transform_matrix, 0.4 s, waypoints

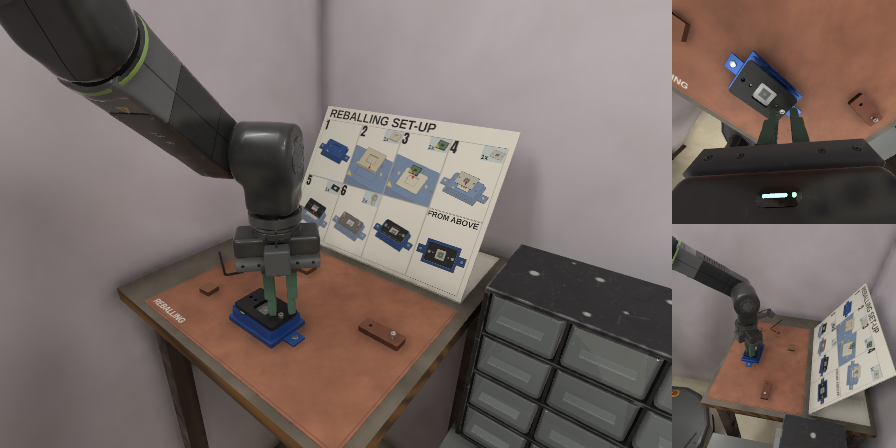R 461 303 53, 0 0 -100, 90 -44 0, 16. Base. Camera 276 -117 402, 50 75 -44, 83 -55 0
matrix: 0.445 0.896 0.001 0.461 0.896 -0.445 -0.003 0.303 -0.003 0.002 -1.000 0.053; gripper: 0.016
base: 0.000 0.000 0.000

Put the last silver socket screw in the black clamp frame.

matrix: -0.311 0.950 -0.003 0.472 0.951 0.311 -0.001 0.289 0.000 -0.003 -1.000 0.055
